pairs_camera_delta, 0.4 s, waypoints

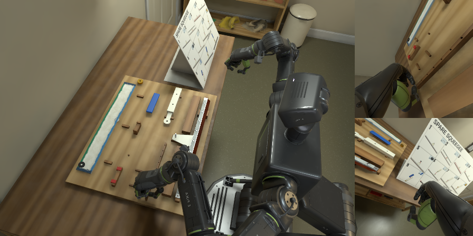R 258 -206 1248, -4 61 79, -89 -38 25, 7, tips 17 31 106, 18 63 108, 6 43 74, -10 40 66, -22 39 60. L -105 263 936, -16 85 51, 96 25 -11, 0, tips 18 -35 106, 19 -55 108, 6 -44 68, -10 -41 61, -21 -40 55. Base. Camera 945, 4 -61 -79

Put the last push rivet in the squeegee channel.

R: position x=+0 y=+0 z=+0 grip=+1 thumb thumb_x=+0 thumb_y=+0 thumb_z=+0 index index_x=+0 index_y=+0 index_z=+0 middle middle_x=+0 middle_y=+0 middle_z=+0 ring ring_x=+0 ring_y=+0 ring_z=+0 little little_x=+0 little_y=+0 little_z=-1 | L: position x=+26 y=-18 z=-11 rotation rx=+0.3 ry=+0.5 rz=-0.3 thumb thumb_x=+0 thumb_y=-2 thumb_z=-1 index index_x=+0 index_y=+2 index_z=-1 middle middle_x=+0 middle_y=+0 middle_z=+0 ring ring_x=+0 ring_y=+0 ring_z=+0 little little_x=+0 little_y=+0 little_z=+0 | base forward=+0 left=+0 turn_left=+0.0
